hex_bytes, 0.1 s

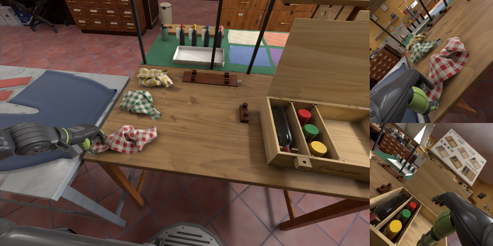R 492 302 241, 2 91 41, 2 -41 91, 96, tips 15 -12 123, 21 106 124, 4 106 125, -13 107 122, -28 104 102. L -320 514 317, 0 100 3, -36 2 -93, 16, tips 15 -24 125, 15 -68 126, 6 -43 74, -10 -40 66, -21 -39 59. Base. Head 8 50. Camera 529, 0 77 64, 100 0 0

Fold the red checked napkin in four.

800800800800800800000800800800800800800800800800800800800800800800800800800800800800E938007ED801806823802800800800800800800800800800800800800800800
